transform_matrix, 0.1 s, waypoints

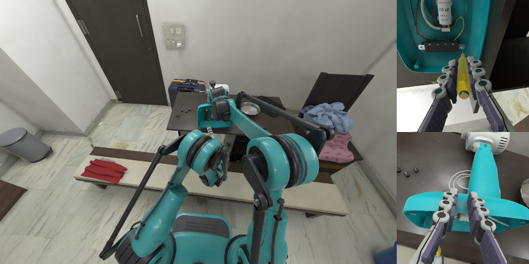R 769 -20 213, 72 4 -69, 7 -100 1, 17. L 647 -12 68, 94 28 -19, -12 -25 -96, 14. Camera 51 7 766, 64 6 -77, 9 -100 0
right matrix: 0.690 0.068 0.721 0.769 0.055 -0.998 0.042 -0.020 0.722 0.011 -0.692 0.213; gripper: 0.017
left matrix: 0.320 -0.121 0.940 0.647 -0.926 -0.251 0.282 -0.012 0.202 -0.960 -0.192 0.068; gripper: 0.014

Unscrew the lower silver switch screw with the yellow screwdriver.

right matrix: 0.696 0.063 0.715 0.769 0.055 -0.998 0.035 -0.021 0.716 0.014 -0.698 0.211
left matrix: 0.242 -0.241 0.940 0.651 -0.950 0.140 0.280 -0.011 -0.199 -0.960 -0.195 0.068; gripper: 0.000
